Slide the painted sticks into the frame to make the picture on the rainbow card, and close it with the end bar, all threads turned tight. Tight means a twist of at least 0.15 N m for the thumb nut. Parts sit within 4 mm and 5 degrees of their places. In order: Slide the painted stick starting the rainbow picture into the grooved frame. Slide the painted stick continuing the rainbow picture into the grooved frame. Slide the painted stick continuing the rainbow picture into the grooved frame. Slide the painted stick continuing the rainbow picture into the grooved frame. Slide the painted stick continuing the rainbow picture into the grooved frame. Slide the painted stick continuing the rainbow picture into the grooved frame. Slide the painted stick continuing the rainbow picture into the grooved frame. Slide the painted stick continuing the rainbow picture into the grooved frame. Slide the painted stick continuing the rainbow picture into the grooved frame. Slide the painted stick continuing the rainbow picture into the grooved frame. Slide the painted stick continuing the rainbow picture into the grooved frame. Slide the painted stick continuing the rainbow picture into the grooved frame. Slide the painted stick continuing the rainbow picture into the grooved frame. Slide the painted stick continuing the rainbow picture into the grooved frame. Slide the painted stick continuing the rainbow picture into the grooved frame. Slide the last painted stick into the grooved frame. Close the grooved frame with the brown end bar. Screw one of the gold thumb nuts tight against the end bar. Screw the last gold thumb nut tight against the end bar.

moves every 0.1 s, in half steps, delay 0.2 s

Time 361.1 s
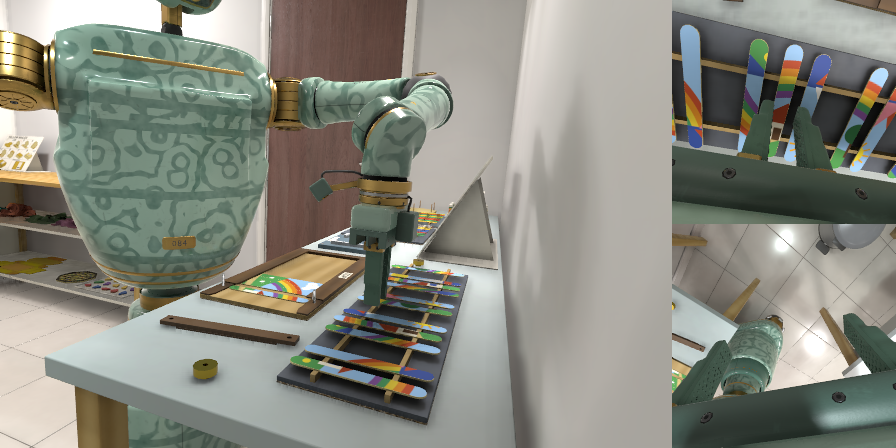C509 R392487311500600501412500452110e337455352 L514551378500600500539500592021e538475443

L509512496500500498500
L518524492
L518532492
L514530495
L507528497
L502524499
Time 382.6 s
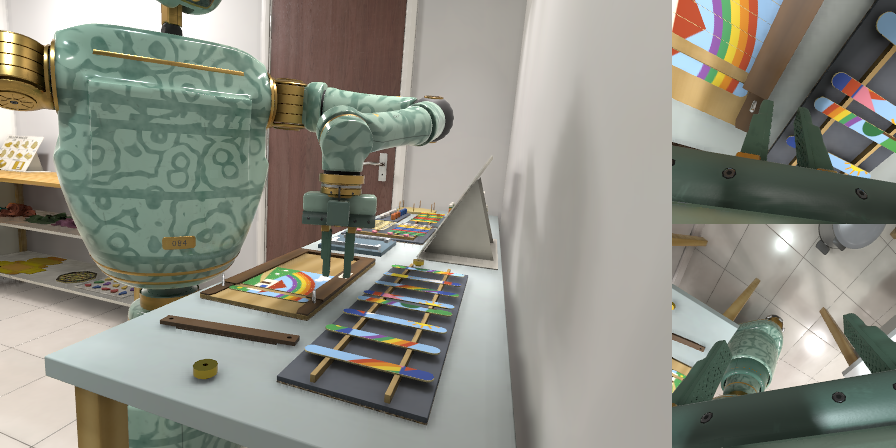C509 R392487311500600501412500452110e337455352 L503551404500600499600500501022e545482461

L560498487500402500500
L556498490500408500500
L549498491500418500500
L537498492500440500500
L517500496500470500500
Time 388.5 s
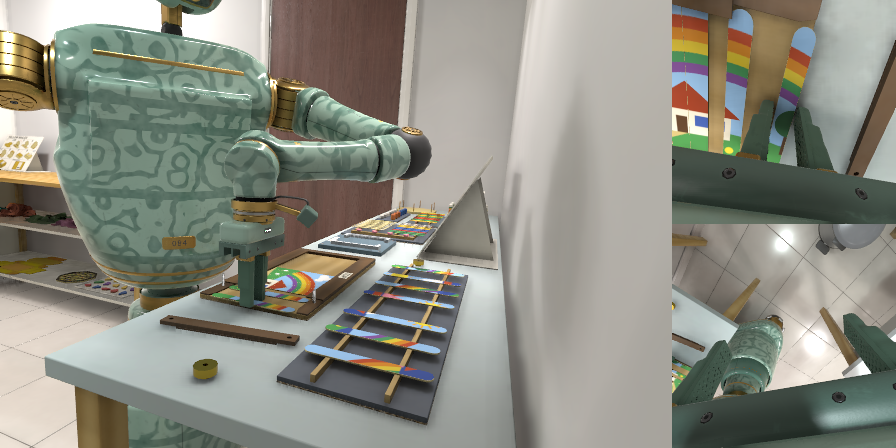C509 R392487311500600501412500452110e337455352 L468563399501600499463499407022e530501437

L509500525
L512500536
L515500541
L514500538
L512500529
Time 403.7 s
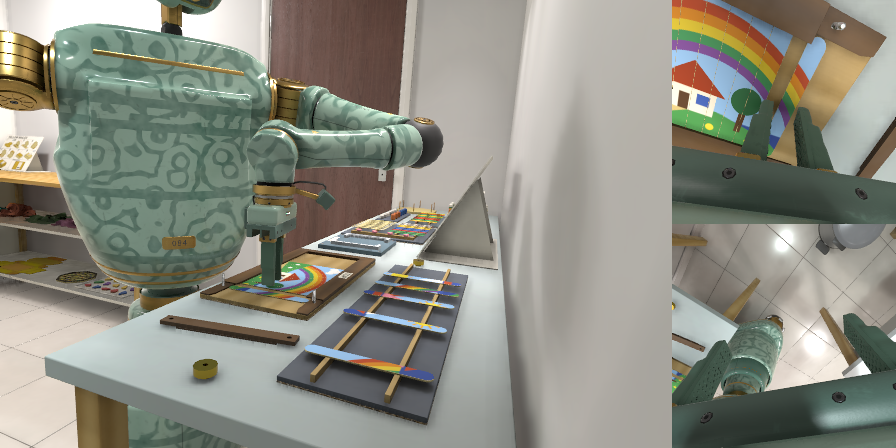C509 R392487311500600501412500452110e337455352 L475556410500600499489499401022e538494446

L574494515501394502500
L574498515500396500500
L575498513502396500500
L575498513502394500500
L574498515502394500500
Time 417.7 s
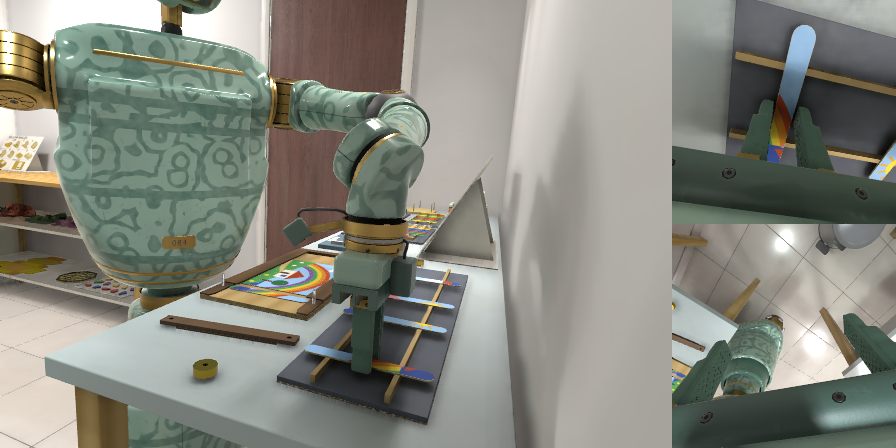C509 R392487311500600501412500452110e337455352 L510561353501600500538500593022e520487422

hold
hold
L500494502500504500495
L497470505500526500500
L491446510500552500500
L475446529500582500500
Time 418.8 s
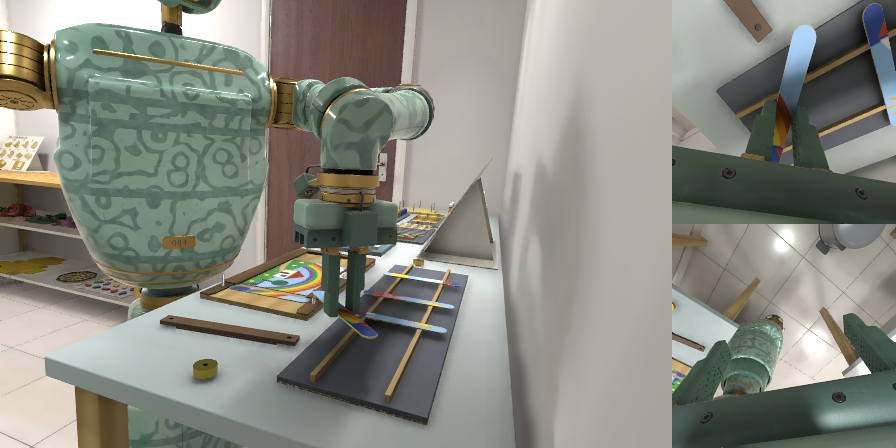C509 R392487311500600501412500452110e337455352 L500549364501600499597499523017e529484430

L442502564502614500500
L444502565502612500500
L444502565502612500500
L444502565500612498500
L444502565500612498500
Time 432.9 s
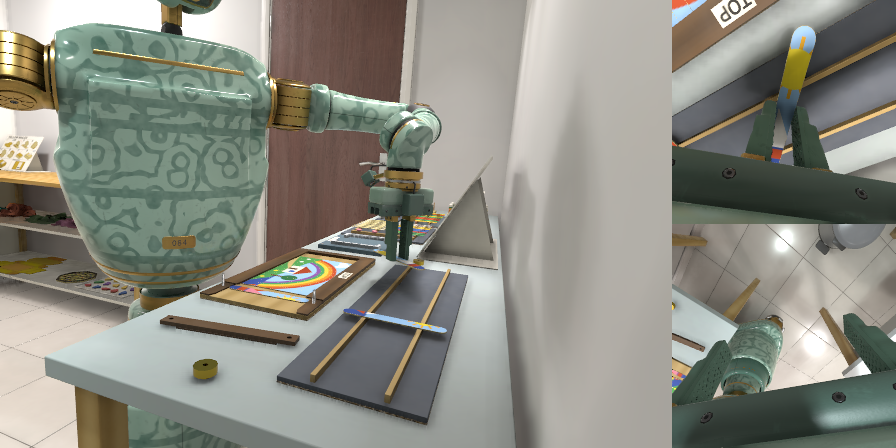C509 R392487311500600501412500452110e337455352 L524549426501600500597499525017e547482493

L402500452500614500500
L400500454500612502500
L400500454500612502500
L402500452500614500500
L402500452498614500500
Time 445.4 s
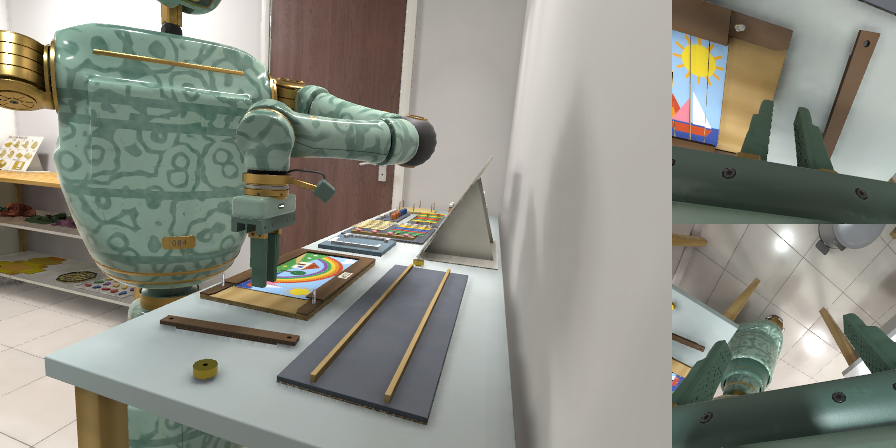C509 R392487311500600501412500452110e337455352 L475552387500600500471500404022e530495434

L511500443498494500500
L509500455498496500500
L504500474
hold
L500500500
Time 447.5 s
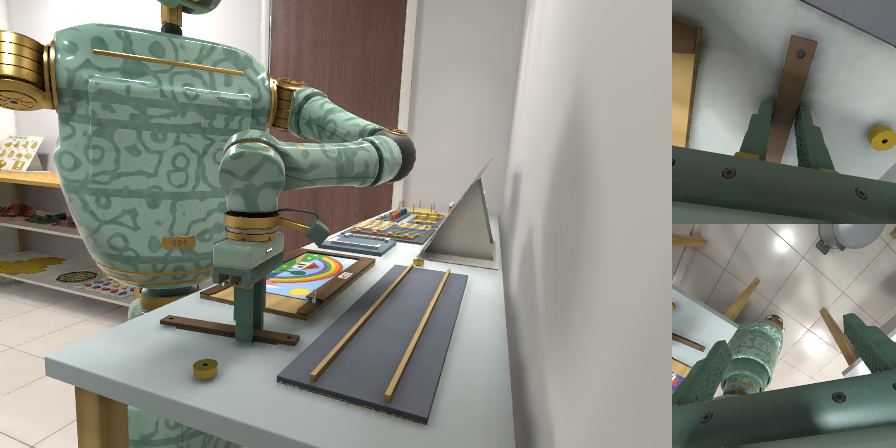C509 R392487311500600501412500452110e337455352 L473564374500600500477500403019e521502427

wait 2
L500484502500500500490
L499458504500502500500e507480497
L505440524500506498500e521468507
L511438556500510498500
L519450587500510500500
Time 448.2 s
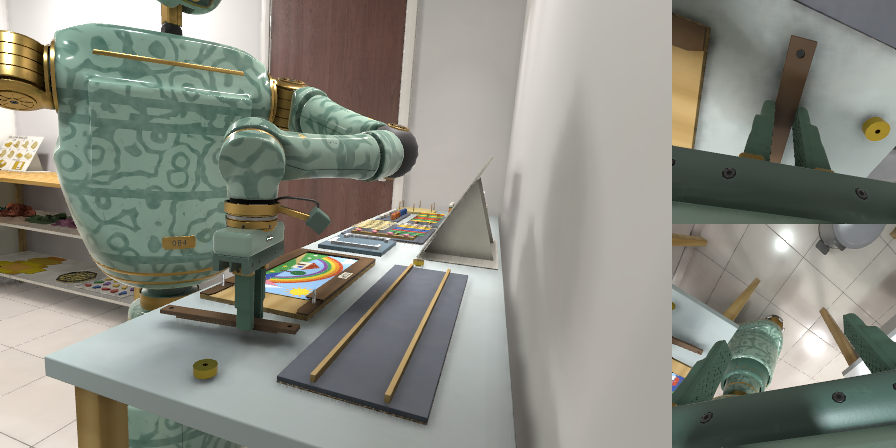C509 R392487311500600501412500452110e337455352 L473557375500600500475500403019e523498428

L522472606502510500500
L521490604502510500500
L517498584502510500500
L512498564502508500500
L509498551
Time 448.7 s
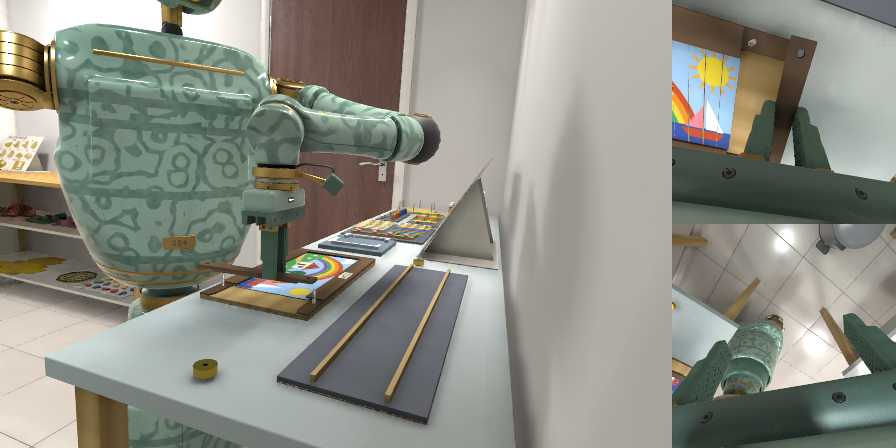C509 R392487311500600501412500452110e337455352 L478550398500600499466499406019e536493442

L506498534502502500500
L502500517
hold
hold
hold
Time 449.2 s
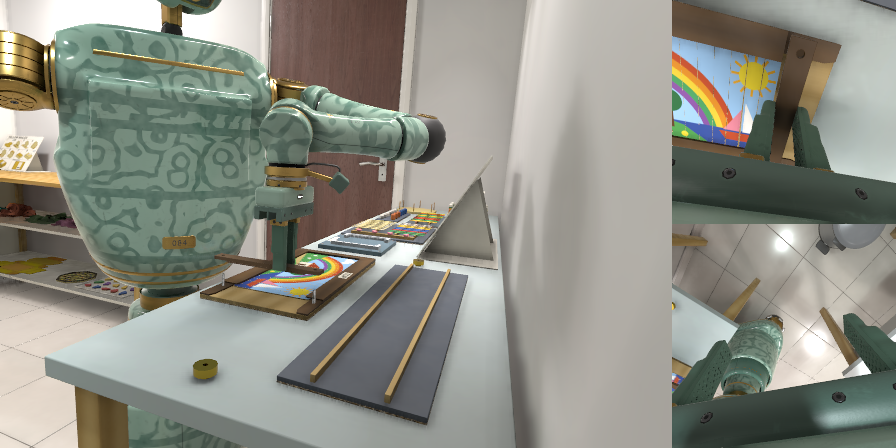C509 R392487311500600501412500452110e337455352 L479550406500600500464500407019e539493447

L500516500
L500532500
L500530502
L502518500
L500512500
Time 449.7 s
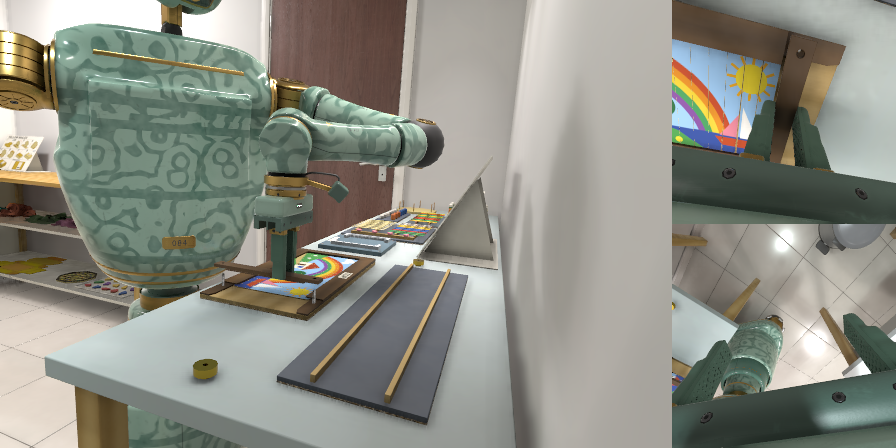C509 R392487311500600501412500452110e337455352 L479554406500600500464500407019e538495448

L500512500
L498516500
L498518500
L500522500
L500522500
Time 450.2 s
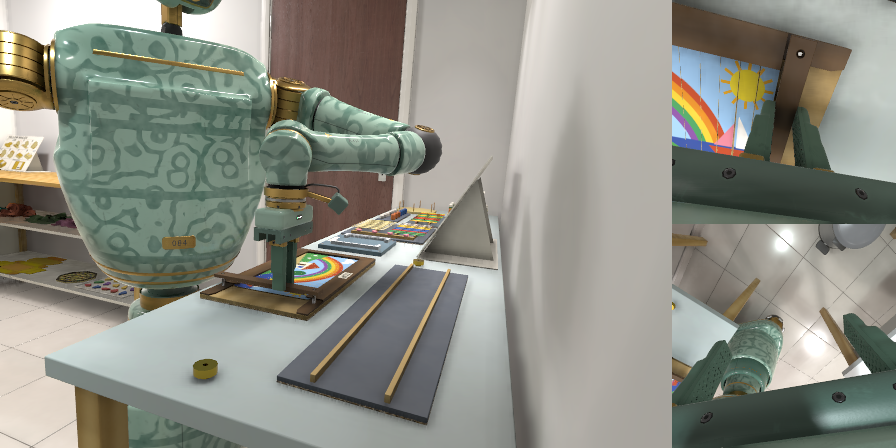C509 R392487311500600501412500452110e337455352 L479558405500600500464500407019e538498448

L500516500
hold
hold
hold
L500500502498500500512
hold
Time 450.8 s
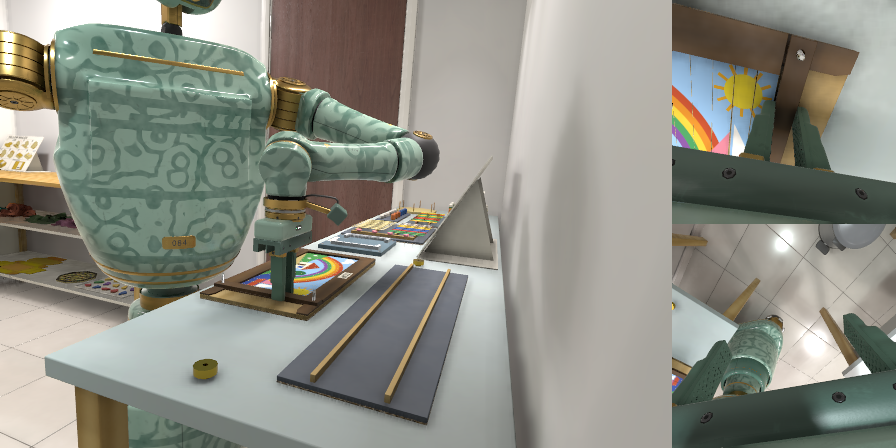C509 R392487311500600501412500452110e337455352 L479562405500600500464500407019e537501449

hold
hold
L500496500
L500474498
L498450491500492500500
L492440465500462498500
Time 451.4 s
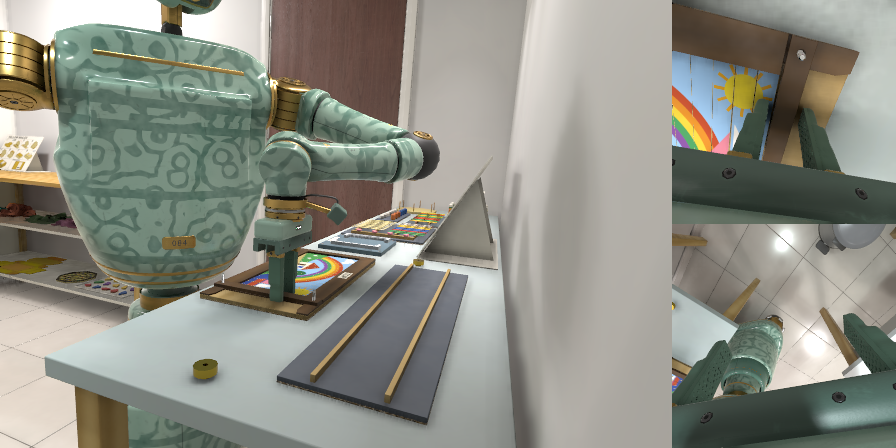C509 R392487311500600501412500452110e337455352 L480562405501600499464500407031e537501449

L483446432502432500500e478458437
L475466404502412500500e461468423
L471486388500404500500
L470498382498400500500
L471500380498400500500
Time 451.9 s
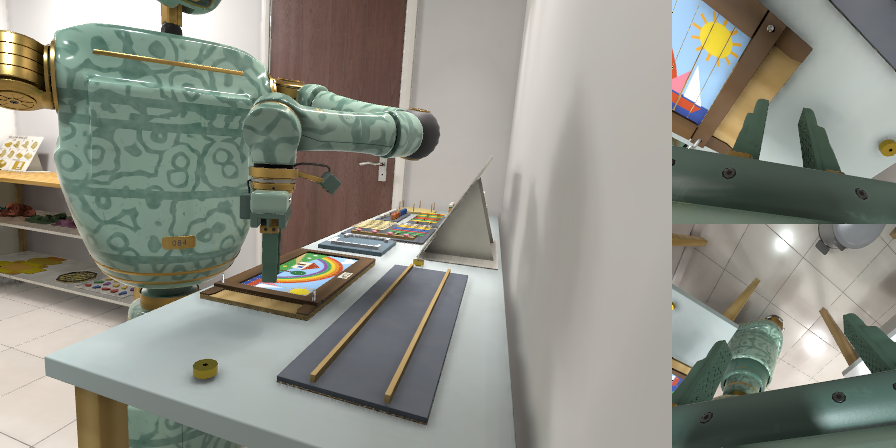C509 R392487311500600501412500452110e337455352 L475549386501600501523500403031e530490432

L470498382498404500500
L473498389498410500500
L476502408498424501500
L482506428496440501500
L489516450496460499500
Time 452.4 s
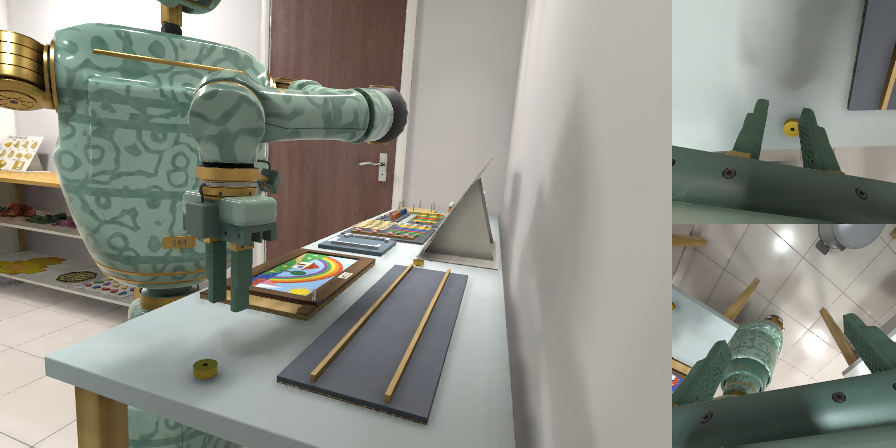C509 R392487311500600501412500452110e337455352 L467549358500600501587501451031e511486415

L493522468498476500500
L497518485
L499506496498498500500
hold
hold
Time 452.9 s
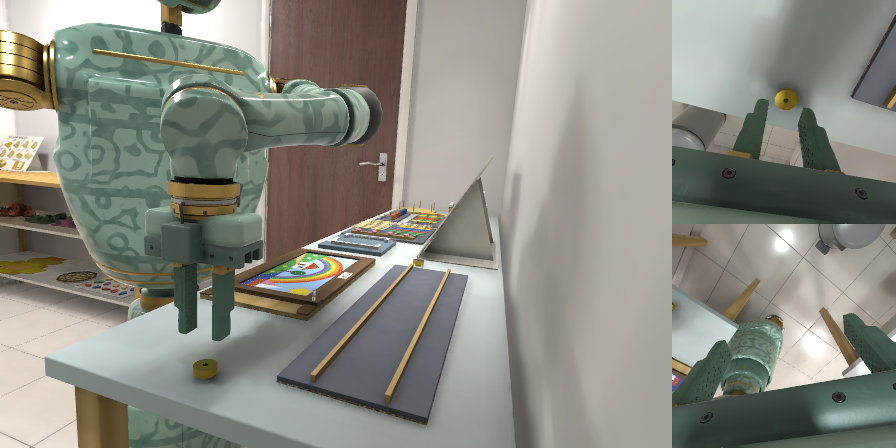C509 R392487311500600501412500452110e337455352 L465553350500600500595500470031e503488411

L502518499500516500500
L503534497500530500500
L500538498500530500500
L500534498500524500500
L500530500
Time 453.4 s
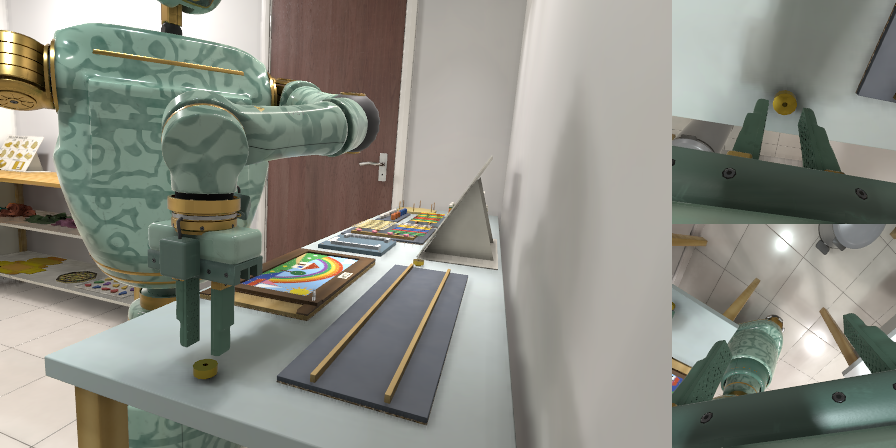C509 R392487311500600501412500452110e337455352 L466558349500600500589500455031e502492411

L501524502
L500514502498500500500
hold
hold
hold
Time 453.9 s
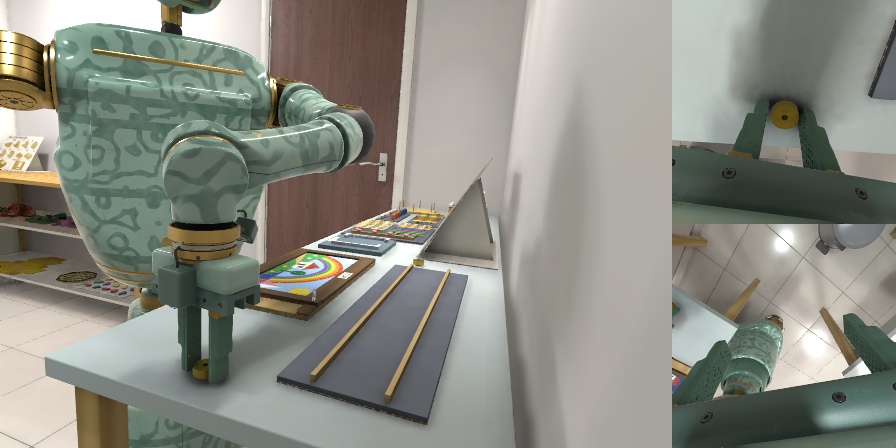C509 R392487311500600501412500452110e337455352 L466564349500600500587500450031e501495411

L502498500500500500485
hold
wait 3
L498498501500500500490
L500486502
L500464502
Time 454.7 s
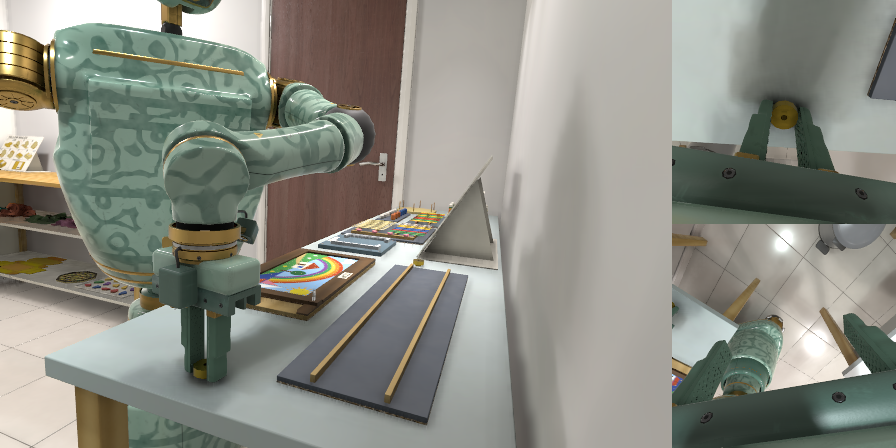C509 R392487311500600501412500452110e337455352 L466564349500600500587500450023e501495411

L500442500
L500430500
L500428502
L500432502
L500448502
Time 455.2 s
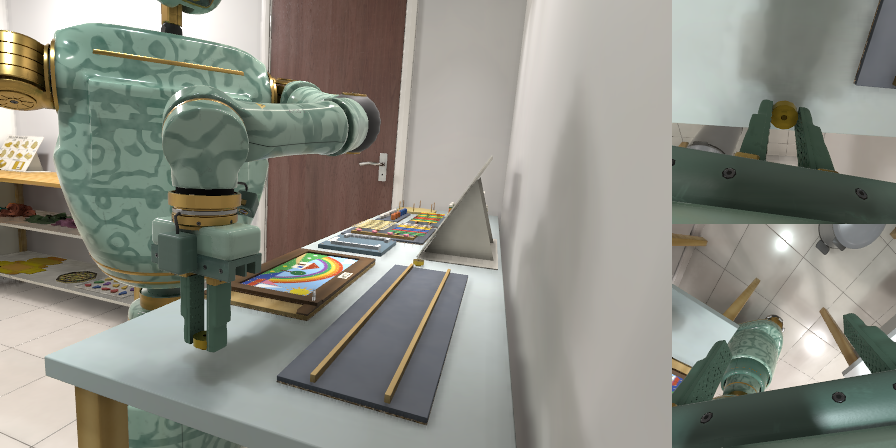C509 R392487311500600501412500452110e337455352 L466552349500600500587500450023e504487411

L500474500
hold
hold
hold
B497498500
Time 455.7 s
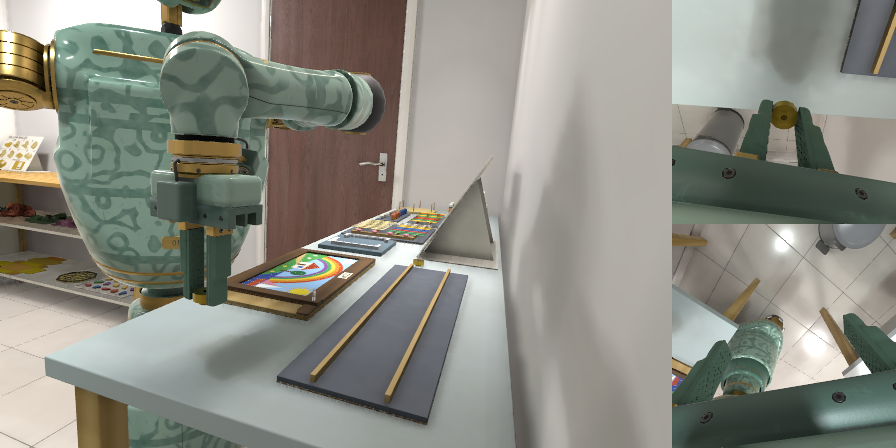C509 R392487311500600501412500452110e337455352 L466543349500600500587500450023e504483411

B488494500
B476487500
B466482500
B461479501
B461479500
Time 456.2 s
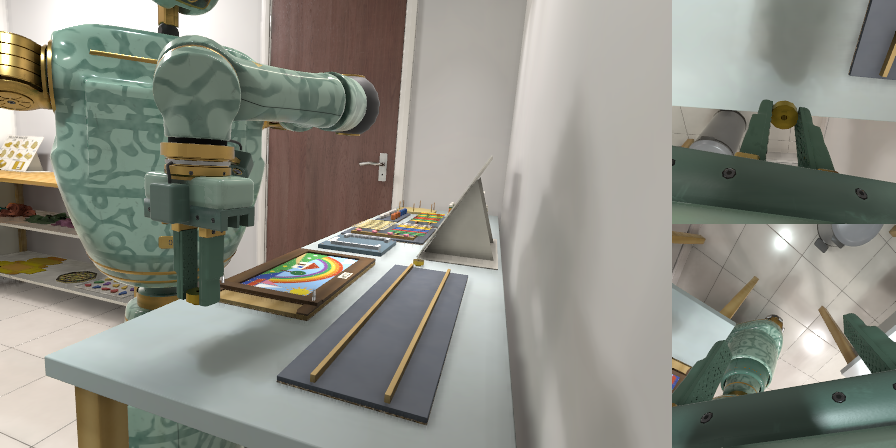C509 R386487315499600501412500452110e329455357 L460544353500600500587500450023e496483416

B466482500
L502500500 B476487500
B489494500
hold
hold
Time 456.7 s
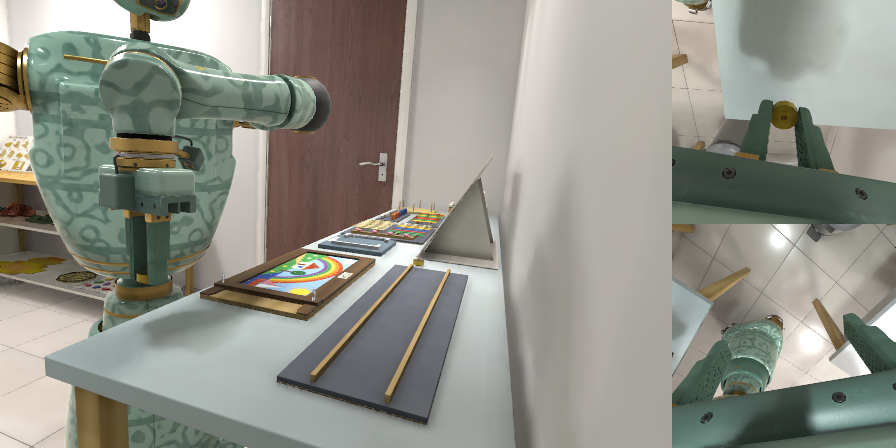C509 R369487326500600500412500452110e315455366 L443543364500600500587499450023e482483425

hold
hold
hold
hold
hold
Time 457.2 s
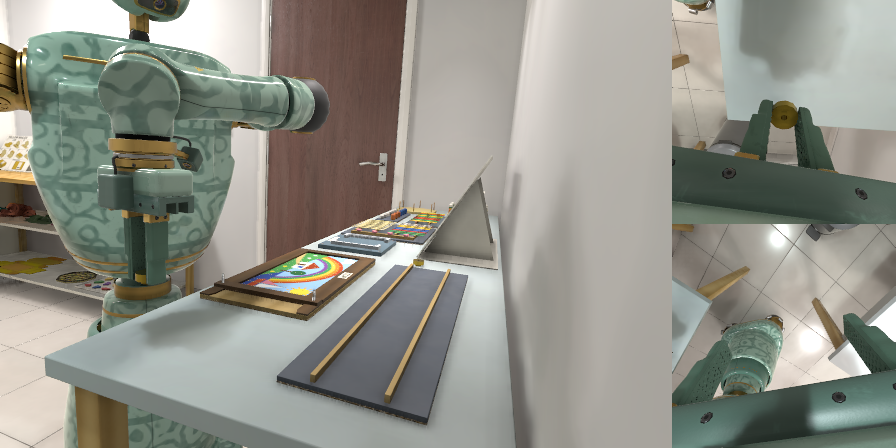C509 R370487325500600501412500452110e315455366 L444543364500600500587500450023e482483425

hold
hold
L521502517500490500500
L545504535500476500500
L562506550500444500500
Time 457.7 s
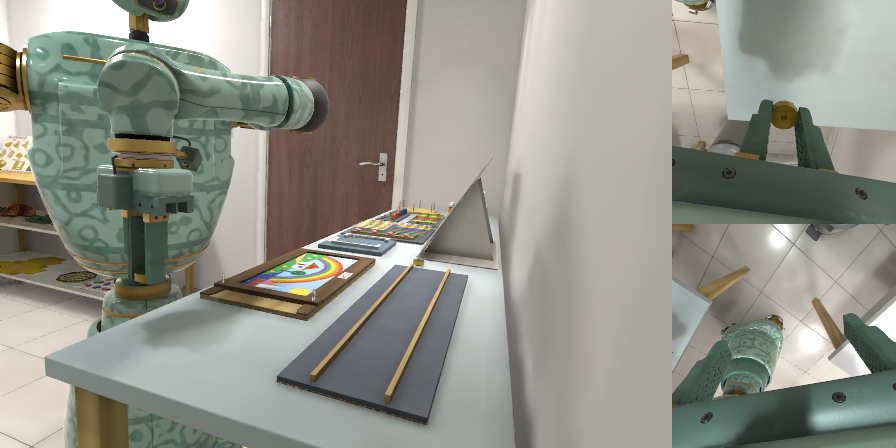C509 R370487325500600501412500452110e315455366 L444543364500600500587500450023e482483425

L569506555502414500500
L571506556502398500500
L571506556502394500500
L571508556502394500500
L571506556500394500500
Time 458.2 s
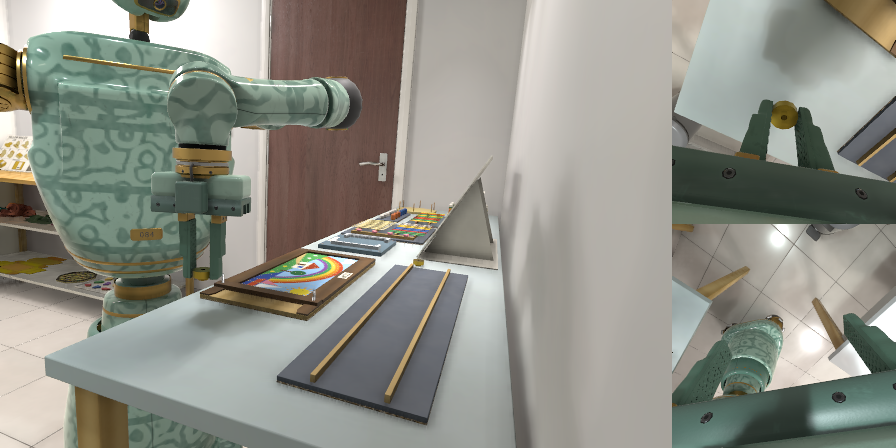C509 R370487325500600501412500452110e315455366 L461545377500600500599500514023e502479438

L571506556500394500500
L571506556502396500500
L571506556502396500500
L569508555500398500500
L561508547500408500500
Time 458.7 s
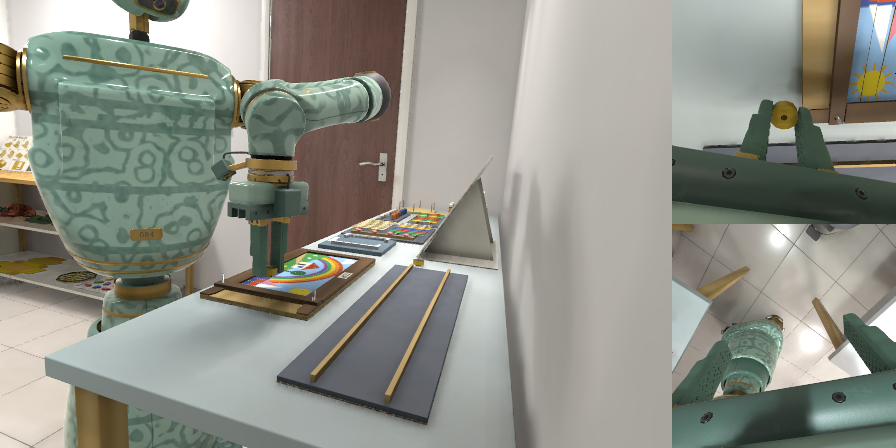C509 R370487325500600501412500452110e315455366 L480547391500600500546500589023e514473454

L551510539500424500500
L536514529502446500500
L524518520500468500500
L512512509500486498500
hold
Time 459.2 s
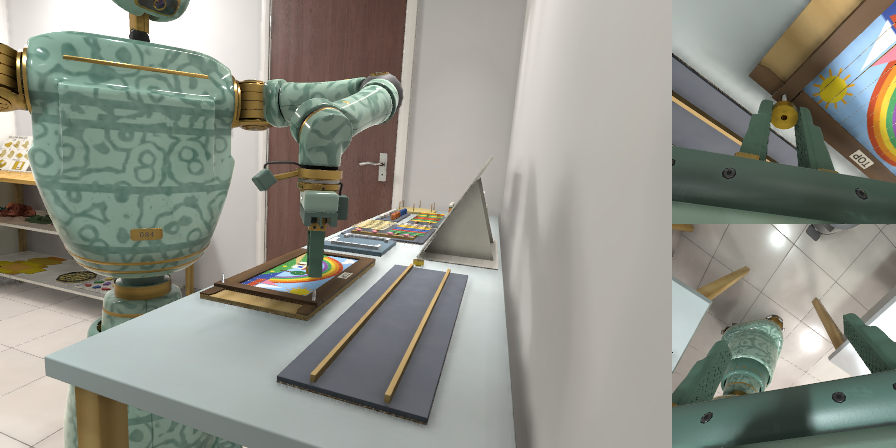C509 R370487325500600501412500452110e315455366 L493550401500600500482500598023e519472464

L500500500
hold
L498500501
L493506496
L487514493
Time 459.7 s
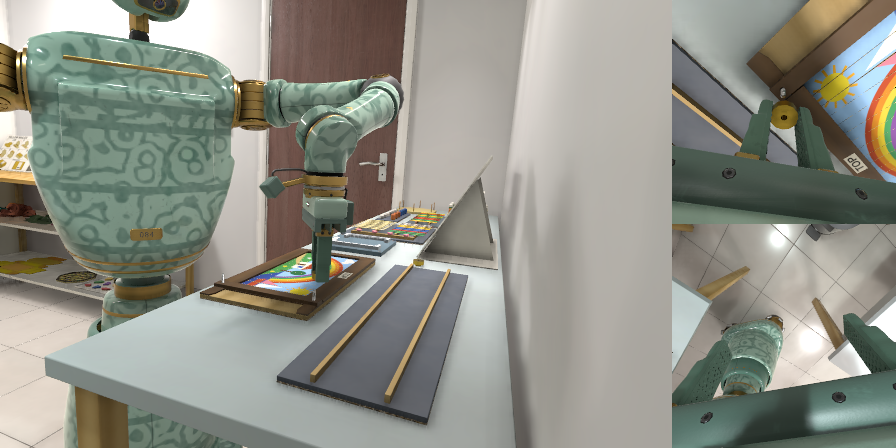C509 R370487325500600501412500452110e315455366 L495552402500600500476500597023e520472465

L489516493
L495514497
L498514500
L500516502
L500516502
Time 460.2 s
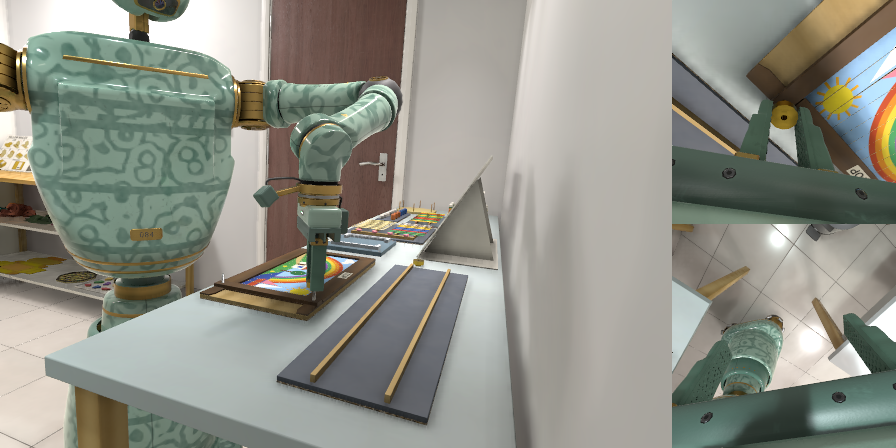C509 R370487325500600501412500452110e315455366 L493555400500600500476500597023e519474463

L500514500
L500508500
hold
hold
L500502502498548500500
L500502500498598500500
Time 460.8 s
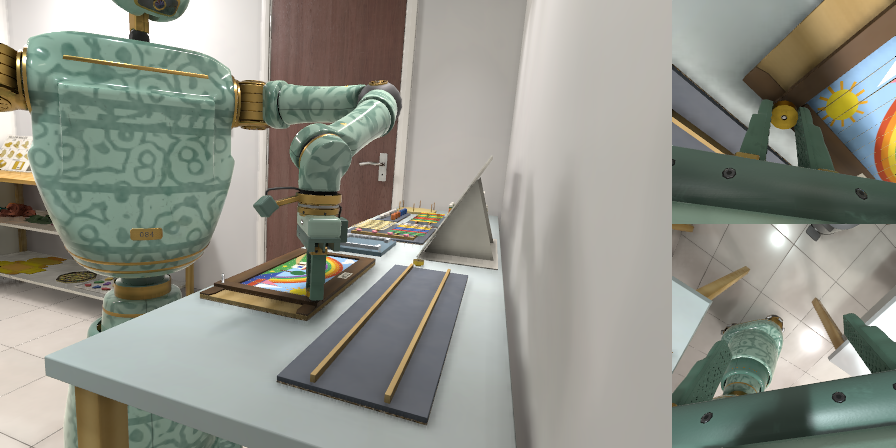C509 R370487325500600501412500452110e315455366 L493559401500600500476500597023e519476462

L500502500500622500500
L500500500500624500500
L500500500500624500500
L500500500500624500500
L500500500500624500500
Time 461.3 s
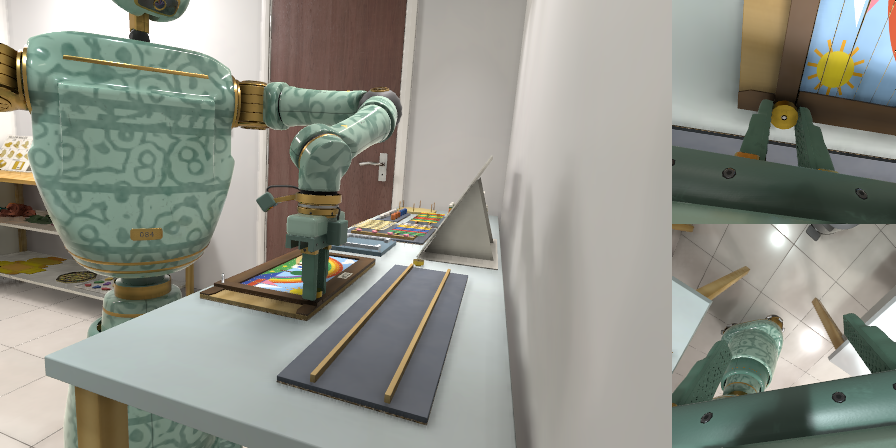C509 R370487325500600501412500452110e315455366 L493559401500600500551500586023e519480464

L500500500500624500500
L500500500500624500500
L500500500500622500500
L500500500498622500500
L500500500498624500500e500510502
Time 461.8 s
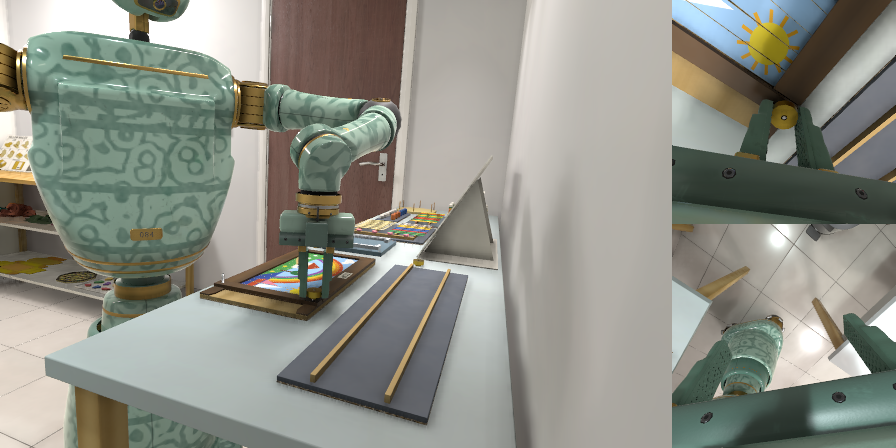C509 R370487325500600501412500452110e315455366 L493559401500600500600500492023e519485465

L500500500500624500500
L500500500500624500500
L500500500498622500500
L500500500498622500500
L500500500498622500500
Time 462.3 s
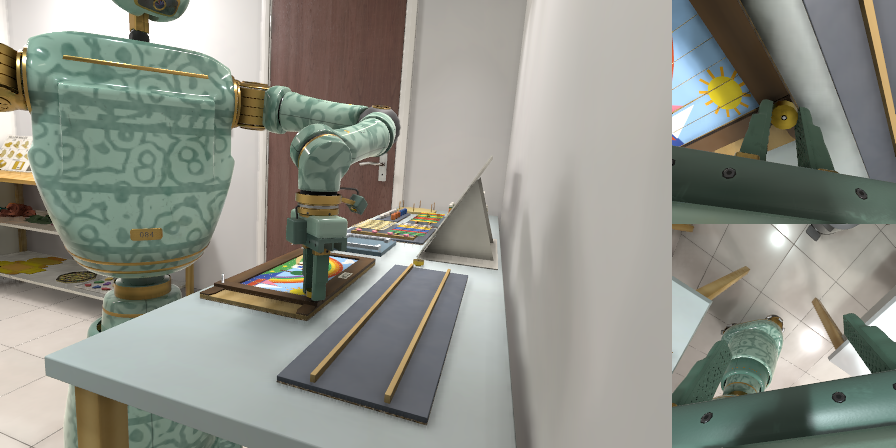C509 R370487325500600501412500452110e315455366 L493559401500600500536500407023e519488466

L500500500498624500500
L500500500498624500500
L500500500498624500500
L500500500498624500500
L500500500498624500500
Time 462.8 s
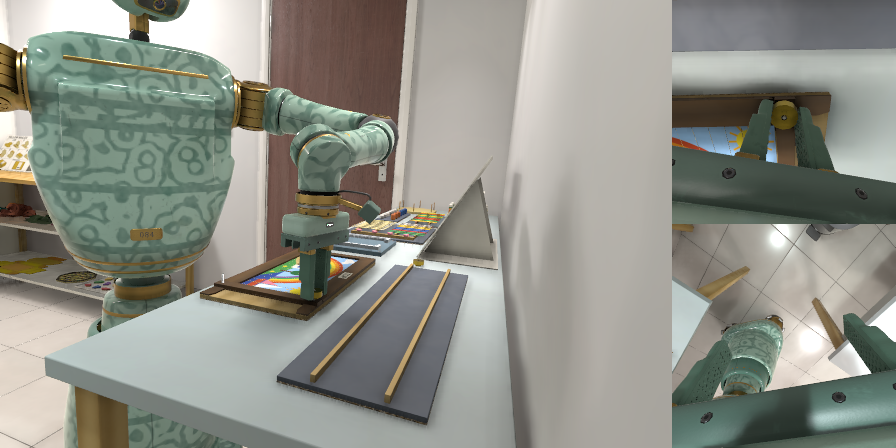C509 R370487325500600501412500452110e315455366 L493559401500600500433500426023e519492467

L498500500500622500500e498508501
L498500500500622500500
L498500500500624500500
L500500500500616500500
L500500502500574500500
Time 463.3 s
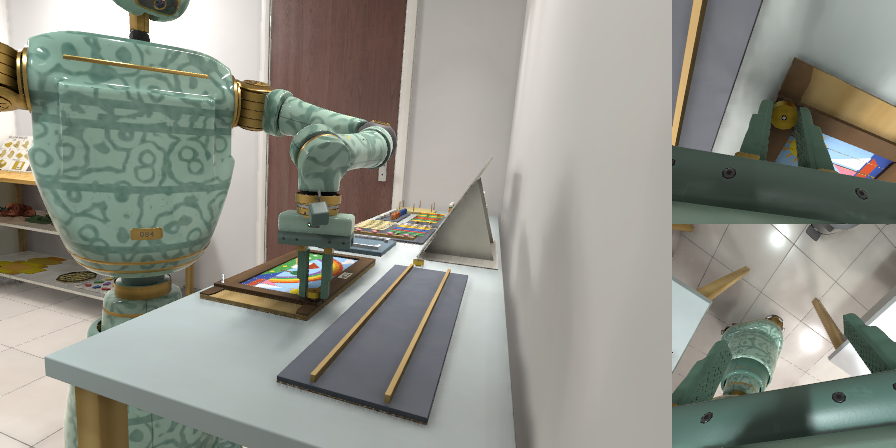C509 R370487325500600501412500452110e315455366 L493559401501600500408500538023e518496468

L500500502500528500500
hold
hold
L498500500500500500510
L498498500500492500500
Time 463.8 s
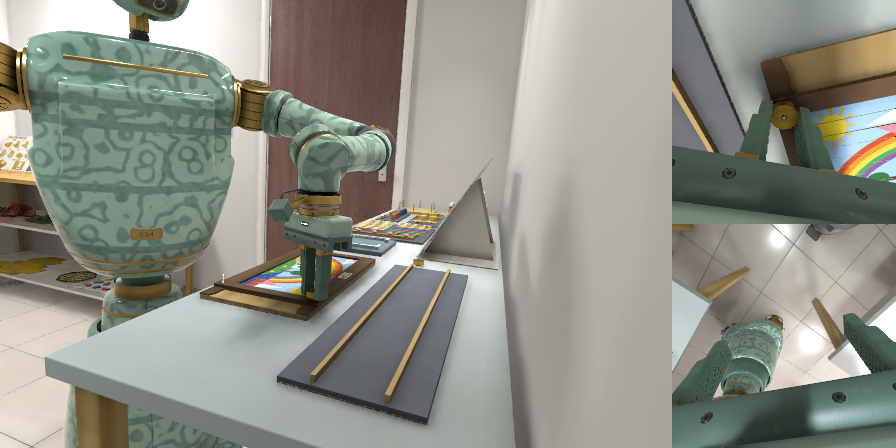C509 R370487325500600501412500452110e315455366 L493559401501600500433500574023e518498468

L500498500500454500500
L500498502500412500500
L500498502500388500500
L500498500500384500500
L500500500500382500500
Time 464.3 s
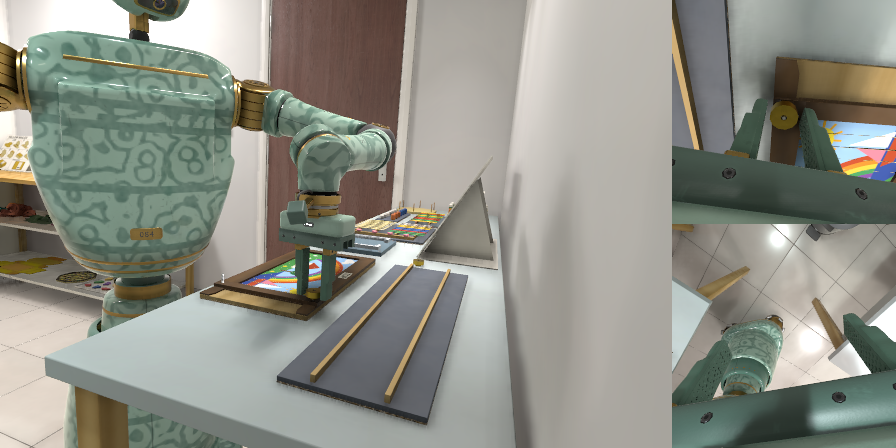C509 R370487325500600501412500452110e315455366 L493559401500600500405500530033e518496468

L500500500500382500500
L500498502500384500500
L500498502500384500500
L500500502500384500500e503480495
L500498500500384500500
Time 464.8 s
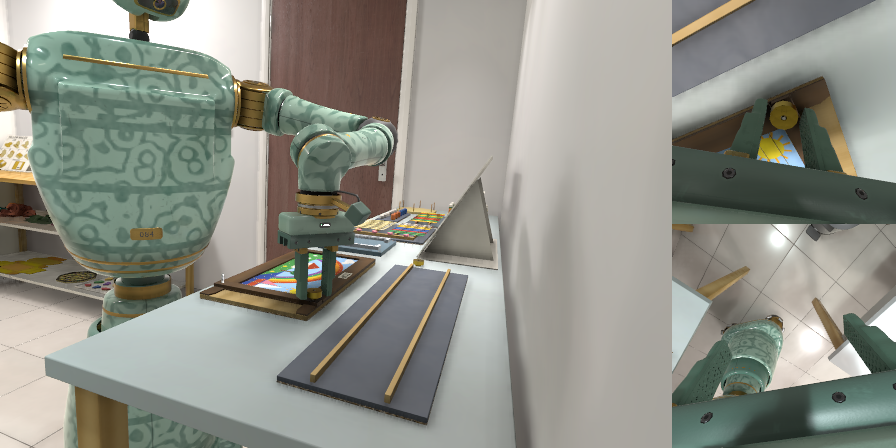C509 R370487325500600501412500452110e315455366 L493559401500600500420500440033e519493467

L500498500500384500500
L500498502500384500500
L500498502500384500500
L500500502500384500500
L500500500500384500500
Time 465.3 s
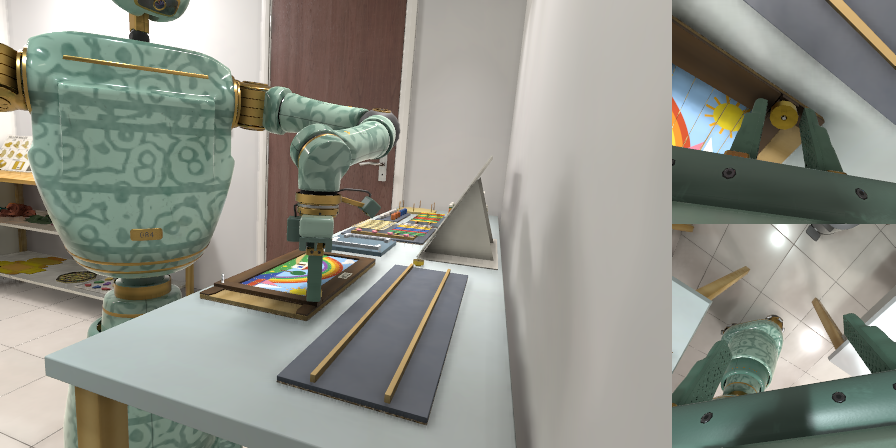C509 R370487325500600501412500452110e315455366 L493559401500600500523500403033e520488467

L498498500500384500500
L500498502502384500500
L500498500500384502500
L500500500500384500500
L500498500500384500500
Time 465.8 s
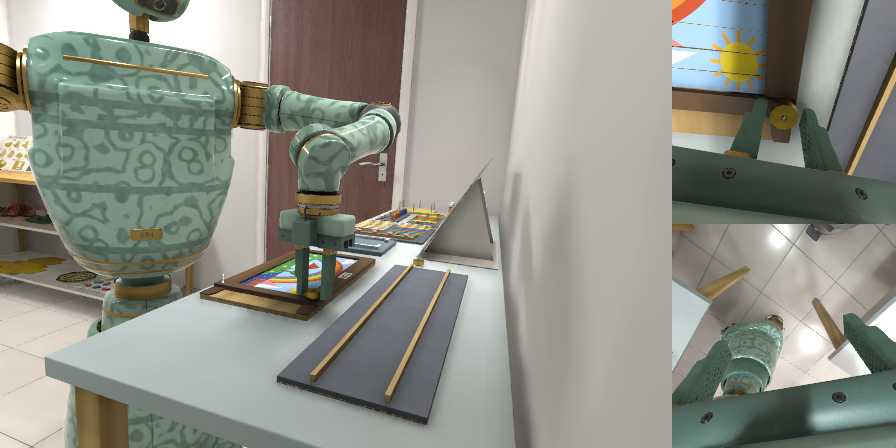C509 R370487325500600501412500452110e315455366 L493559401500600500596500472033e520485465

L500498502500382500500e499478494
L500500502500382500500
L498500501500384500500
L498498500500384500500
L500498500500384500500
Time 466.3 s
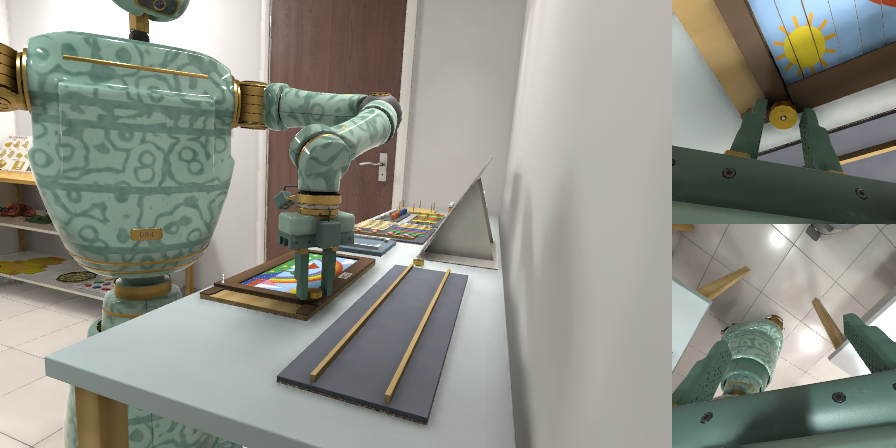C509 R370487325500600501412500452110e315455366 L493559401501600500579500562033e519481464

L500498502500392502500
L500500502500432502500
L500498500500474500500
hold
L500498502500500500500
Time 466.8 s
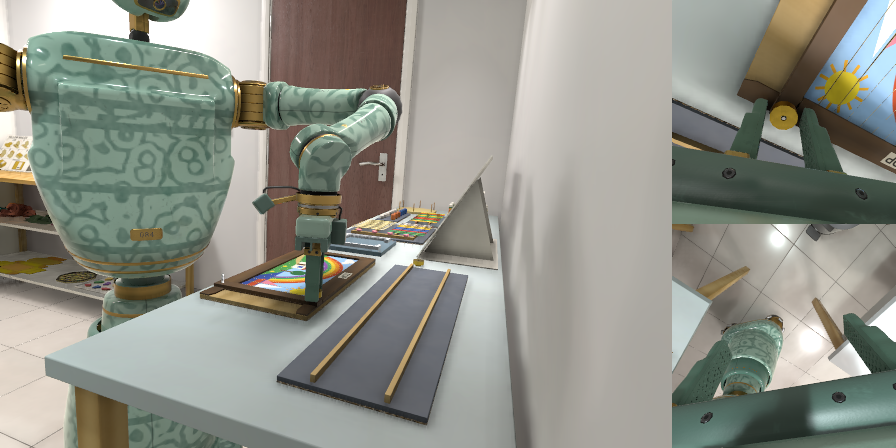C509 R370487325500600501412500452110e315455366 L493559400500600500507500600033e519478463

L500500502500500500483
hold
hold
hold
L500500500500508500500
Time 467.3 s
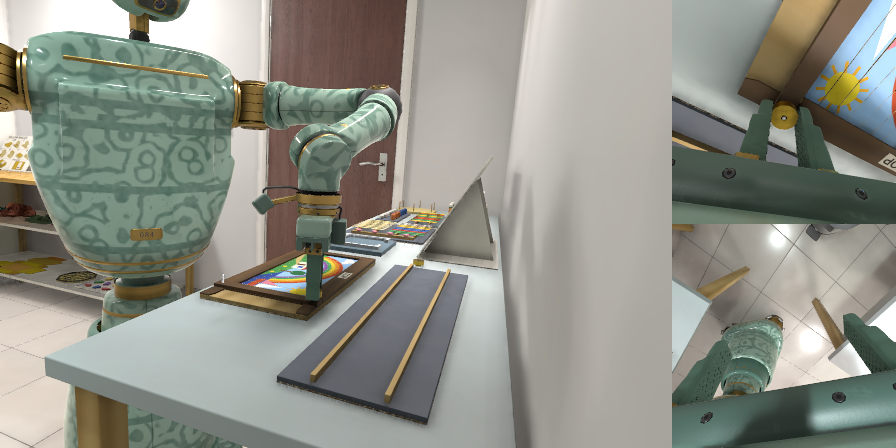C509 R370487325500600501412500452110e315455366 L493559401500600500507500600023e519478463

L500500500500548500500
L500500500500590500490
L500500500500612500500
L500500500498616500500
L500500500498616500500
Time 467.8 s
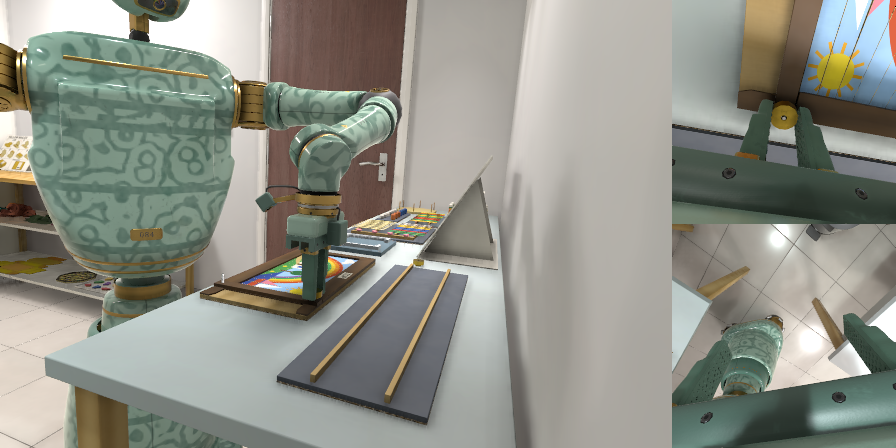C509 R370487325500600501412500452110e315455366 L493559401500600500557500582023e519480464

L500500500500616500500e501510504
L500500500500616500500
L500500500500616500500
L500500500500616500500
L500500500500616500500
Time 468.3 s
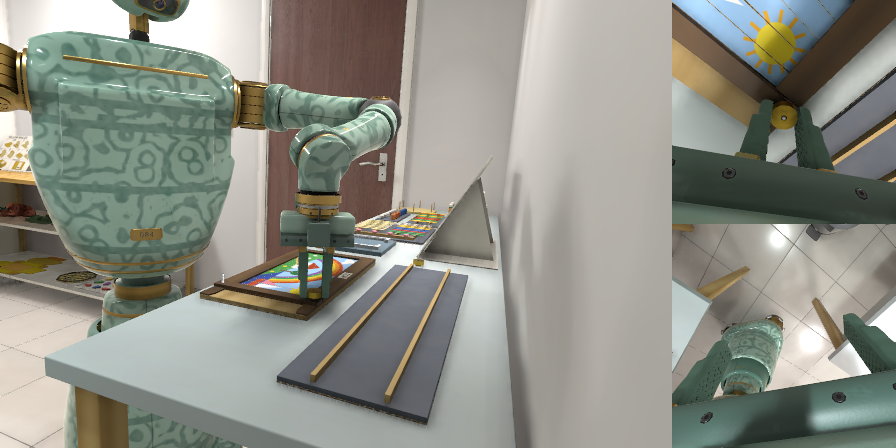C509 R370487325500600501412500452110e315455366 L493559401500600500600500492023e519484465

L500500500500616500500
L500500500500616500500
L500500500500616500500
L500500500500618500500e499510504
L500500500500618500500
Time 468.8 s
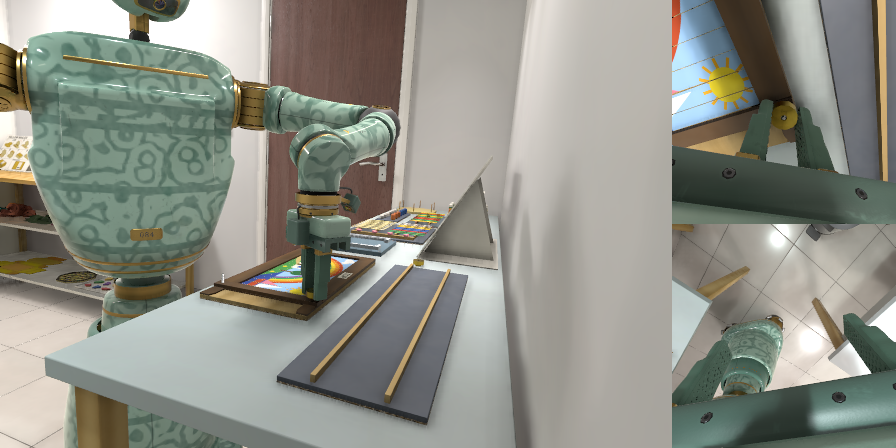C509 R370487325500600501412500452110e315455366 L493559401501600500552500414023e519488466

L498500500500616500500
L498500500500616500500
L498500500500616500500
L500500502500616500500
L500500502500616500500
